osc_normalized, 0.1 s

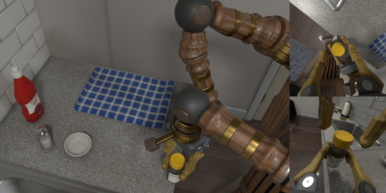R 467 -152 95, 88 42 -24, 43 -90 1, 38. L 463 -152 159, 0 -1 -100, 15 -99 1, 60. Camera 723 97 789, -34 -56 -76, -86 50 2

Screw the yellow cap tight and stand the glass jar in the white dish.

[0.016, -0.021, -0.002, 0.001, 0.001, -0.014, 0.44, -0.020, 0.059, 0.082, 0.000, 0.000, 0.000, -0.21]
